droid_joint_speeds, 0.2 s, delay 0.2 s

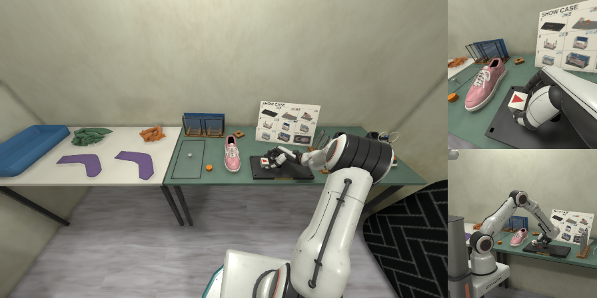R joints 21 43 96 59 64 -89, 695 8 58, -10 70 -71, 99 16 1, 28, tips 20 33 176, 21 101 178, 9 64 89, -15 61 79, -31 59 72. Torso joints 491. Base. Camera 24 169 763, 72 12 -68, 16 -99 0

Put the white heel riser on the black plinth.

[0.00, 0.03, -0.01, 0.01, 0.00, -0.02, 0.91, 0.000, 0.000, 0.000, 0.000, 0.000, 0.000, 0.000, 0.000, 0.000, 0.000, 0.000, 0.000, 0.000, 0.000, 0.000, 0.000, 0.000, 0.000, 0.00]
